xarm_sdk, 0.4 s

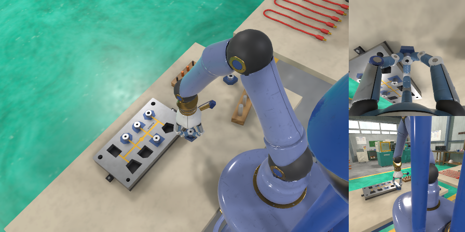R 416 -3 923, 0 0 -100, -56 83 0, 19, tips 0 -17 145, 15 9 146, -15 9 146. Base. Camera -5 428 1965, 41 -36 -84, -76 -64 -10
arm.set_servo_cartesian([415.7, -2.7, 923.4, -180.0, 0.1, -145.9])
arm.set_gripper_position(111)
arm.move_thumb(0.0, -16.6, 145.3)
arm.move_index(15.0, 8.9, 145.5)
arm.move_middle(-15.4, 8.7, 145.8)
base.move(0.0, 0.0, 0.0)

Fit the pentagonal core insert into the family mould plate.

arm.set_servo_cartesian([438.5, 3.6, 945.4, -180.3, -0.2, -187.3])
arm.set_gripper_position(122)
arm.move_thumb(0.0, 10.4, 127.3)
arm.move_index(-19.0, -11.1, 116.5)
arm.move_middle(19.6, -11.3, 115.8)
